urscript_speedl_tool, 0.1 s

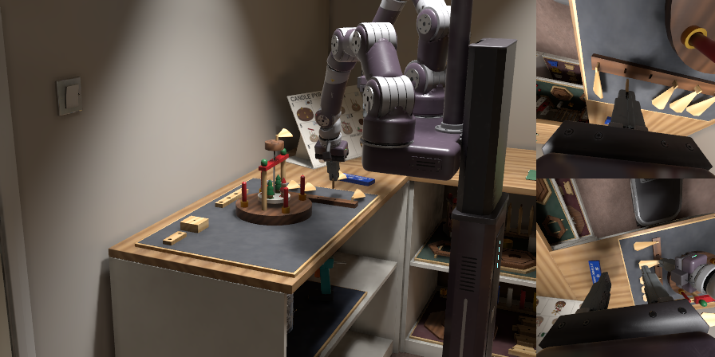R 333 435 2249, 1 100 0, -46 0 -89, 55. L 211 622 2166, 14 94 32, -92 0 39, 3. Base. Camera 728, 0 28 96, 100 0 0

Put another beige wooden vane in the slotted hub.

speedl(in_tool([0.000, 0.000, 0.000, 0.00, 0.00, 0.00]), a=5) # right
rq_move(107) # right
speedl(in_tool([-0.006, 0.126, -0.239, -0.35, -0.09, -0.73]), a=5) # left
rq_move(255) # left
set_base([0.000, 0.000, 0.00])
